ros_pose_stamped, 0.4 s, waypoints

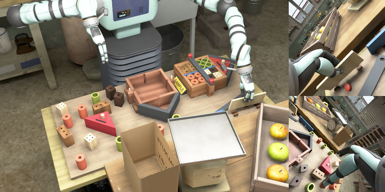R 404 -240 317, 0 0 -100, 100 0 0, 81, tips 13 -10 103, 18 89 104, 3 90 105. L 690 287 101, 0 0 -100, -100 0 0, 3, tips 12 -31 104, 21 -46 106, 5 -47 105. Base. Camera 1480 -457 1107, -68 25 -69, 38 93 -4
right_pose: {position: {x: 0.4045, y: -0.2400, z: 0.3166}, orientation: {x: -0.707, y: -0.707, z: 0.001, w: 0.001}}
right_gripper: {position: 0.0806}
right_thumb: {thumb_x: 0.0126, thumb_y: -0.0103, thumb_z: 0.1033}
right_index: {index_x: 0.0178, index_y: 0.0890, index_z: 0.1043}
right_middle: {middle_x: 0.0034, middle_y: 0.0896, middle_z: 0.1053}
left_pose: {position: {x: 0.6899, y: 0.2866, z: 0.1010}, orientation: {x: -0.706, y: 0.709, z: -0.001, w: 0.000}}
left_gripper: {position: 0.0026}
left_thumb: {thumb_x: 0.0121, thumb_y: -0.0314, thumb_z: 0.1043}
left_index: {index_x: 0.0207, index_y: -0.0461, index_z: 0.1062}
left_middle: {middle_x: 0.0048, middle_y: -0.0471, middle_z: 0.1055}
base: {forward: 0.0000, left: 0.0000, turn_left: 0.000}

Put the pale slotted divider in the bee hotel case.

right_pose: {position: {x: 0.4042, y: -0.2401, z: 0.3167}, orientation: {x: -0.707, y: -0.707, z: 0.001, w: 0.001}}
left_pose: {position: {x: 0.6506, y: 0.2320, z: 0.1596}, orientation: {x: -0.705, y: 0.708, z: 0.023, w: -0.030}}
left_gripper: {position: 0.0000}
left_thumb: {thumb_x: 0.0145, thumb_y: -0.0497, thumb_z: 0.0966}
left_index: {index_x: 0.0180, index_y: -0.0360, index_z: 0.1023}
left_middle: {middle_x: 0.0044, middle_y: -0.0396, middle_z: 0.1020}
base: {forward: 0.0000, left: -0.0002, turn_left: 0.000}
